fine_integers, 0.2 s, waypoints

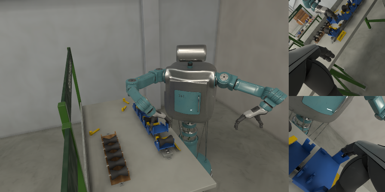R 501 -98 131, 0 1 -100, -64 77 1, 96, tips 15 -16 121, 21 110 122, 5 103 126. L 437 401 191, 0 0 -100, -34 94 0, 96, tips 15 22 118, 21 -115 119, 5 -115 120. Base. Camera 1526 253 849, -83 -36 -42, -38 92 -5
50081,-9827,13134,-10736,29511,125,9600,1492,-1554,12148,2139,10997,12181,465,10348,12569,43735,40064,19142,5452,-30902,-16,9600,1537,2154,11798,2108,-11499,11870,452,-11496,12003,0,0,0

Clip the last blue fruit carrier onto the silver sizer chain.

50079,-9840,10834,-10845,29512,21,9223,1381,-715,12389,2114,10225,12463,509,9680,12649,43735,40053,19088,5450,-30896,-14,9600,1567,2165,11795,2113,-11486,11876,454,-11497,11999,-1,2,0
